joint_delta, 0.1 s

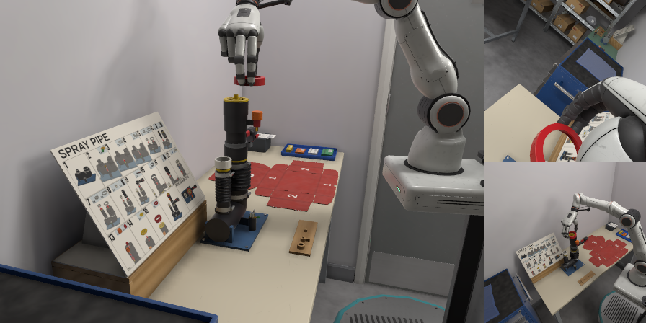R joints 0 24 65 2 109 -120, 632 133 476, -2 1 -100, 7 100 1, 76, tips 21 18 177, 34 116 178, 8 115 178, -14 60 79, -31 60 72. Torso joints 568. Base. Camera 526 1194 586, 11 -94 -32, -99 -12 1

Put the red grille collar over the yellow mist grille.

R538585390450589420485t503545491i498476497m500479495r500500500l501500500 B500500500
